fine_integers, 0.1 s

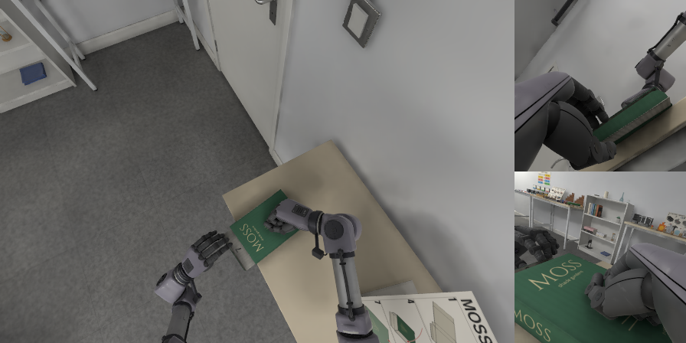R 335 -66 21, -7 51 -86, 73 61 31, 0, tips 34 65 102, 22 42 64, 5 40 64, -11 37 59, -27 36 54. L 295 73 8, 48 -86 -17, -8 15 -99, 26, tips 15 -26 124, 22 -67 125, 5 -67 125, -13 -68 122, -33 -68 109. Base. Head -8 69. Camera 216 -8 792, 36 -5 -93, -14 -99 0
33491,-6613,2141,-10852,-25706,-6747,0,3436,6542,10157,2172,4232,6352,500,3987,6407,-1122,3738,5861,-2689,3640,5431,29502,7345,849,-5432,21136,-17793,2644,1543,-2581,12441,2226,-6707,12540,500,-6742,12537,-1263,-6783,12185,-3255,-6845,10944,0,0,0,-1389,12000

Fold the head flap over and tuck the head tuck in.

33210,-6541,1404,-10815,-25592,-6703,0,3235,6219,10467,2146,4229,6406,500,3989,6397,-1130,3720,5832,-2670,3652,5450,29514,7255,756,-5376,21240,-17833,2658,1552,-2560,12510,2212,-6628,12511,500,-6724,12528,-1263,-6780,12181,-3233,-6865,10946,5,-7,-1,-1386,12000
